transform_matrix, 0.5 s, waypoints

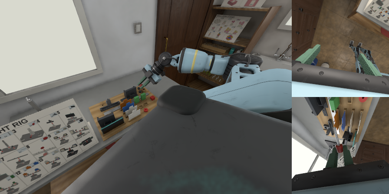R 442 -431 1055, 45 51 -74, -88 12 -45, 16. L 347 479 1215, 0 0 -100, 0 -100 0, 110. Base. Head -49 43. Camera 78 -62 1440, 48 -55 -68, -75 -66 0
right matrix: 0.137 -0.885 0.445 0.442 -0.853 0.123 0.508 -0.431 -0.504 -0.449 -0.737 1.055; gripper: 0.016
left matrix: 1.000 0.002 0.001 0.347 0.002 -1.000 0.002 0.479 0.001 -0.002 -1.000 1.215; gripper: 0.110
base: 0.000 0.000 0.000
head: -0.850 0.751

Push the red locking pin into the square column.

right matrix: 0.518 -0.751 0.410 0.469 -0.851 -0.402 0.338 -0.368 -0.089 -0.524 -0.847 1.112; gripper: 0.000
head: -0.849 0.751
